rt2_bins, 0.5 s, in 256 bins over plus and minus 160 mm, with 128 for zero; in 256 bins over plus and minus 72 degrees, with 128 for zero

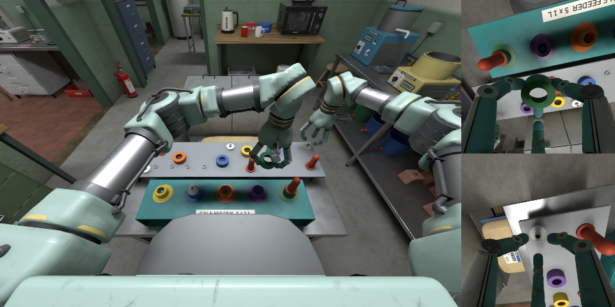R 596 -364 132, 0 0 -100, -76 65 0, 37, tips 0 -26 146, 22 13 146, -23 13 146. L 410 -123 223, 0 0 -100, -31 95 0, 48, tips 0 33 146, 28 -16 145, -27 -15 145. Base. Head 0 50. Camera 104 -3 620, 64 0 -77, 0 -100 0

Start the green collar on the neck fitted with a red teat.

0 128 128 128 128 128 128 189 128 128 128 128 128 128 128 128 128 94 73 128 128 128 129 194 128 128 128 128 128 128 129 127 128 128 128 128 128 128
